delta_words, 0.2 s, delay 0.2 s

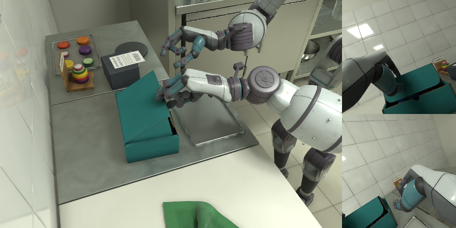R -3 532 798, -69 40 -61, -72 -33 61, 23, tips 21 28 153, 22 88 155, 9 54 93. L -15 530 585, -76 65 3, 64 74 19, 11, tips 22 -37 152, 23 -82 154, 9 -54 84. Base. Camera 670, -1 71 71, 100 1 0

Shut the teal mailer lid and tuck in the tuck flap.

R right 0 open 1t500500500i499500500m499501499 L right 6 down 19 away 1 tipnear 2 tipleft 6 open 1t499500500i500501500m500500503 B500500500
